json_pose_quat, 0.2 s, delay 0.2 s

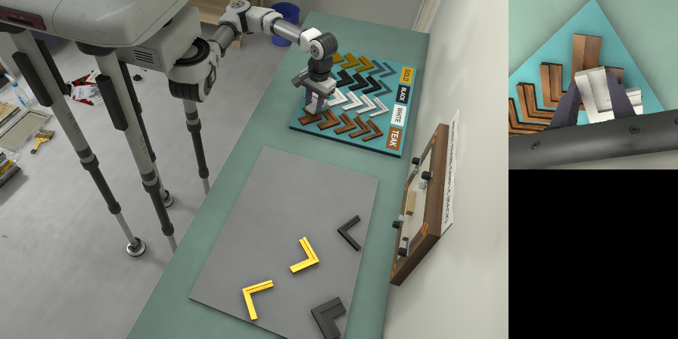R 570 209 63, 0 0 -100, -91 41 0, 35. Base. Camera 721 -730 896, -22 58 -79, 93 36 0
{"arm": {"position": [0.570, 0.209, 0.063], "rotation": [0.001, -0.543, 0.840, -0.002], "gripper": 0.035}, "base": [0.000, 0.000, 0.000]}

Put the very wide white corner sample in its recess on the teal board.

{"arm": {"position": [0.560, 0.277, 0.058], "rotation": [0.001, -0.414, 0.910, 0.000], "gripper": 0.025}}
